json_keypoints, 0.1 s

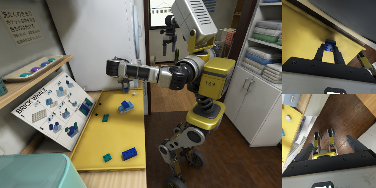R 311 -142 291, 0 0 -100, 0 -100 0, 110. L 500 159 50, 0 0 -100, -53 -85 0, 30. Base. Camera -214 734 571, 59 -61 -53, -74 -67 -6
{"right": {"points": [310.6, -141.6, 410.6, 310.7, -76.6, 290.6, 310.8, -206.6, 290.6]}, "left": {"points": [500.1, 158.8, 170.5, 486.9, 137.7, 50.4, 513.6, 180.4, 50.5]}, "base": [0.0, 0.0, 0.000]}

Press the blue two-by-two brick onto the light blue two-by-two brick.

{"right": {"points": [310.6, -142.0, 410.2, 310.6, -76.9, 290.2, 310.6, -206.9, 290.2]}, "left": {"points": [494.3, 167.6, 197.7, 489.8, 159.0, 77.7, 499.0, 176.8, 77.8]}, "base": [-0.1, 0.1, 0.000]}
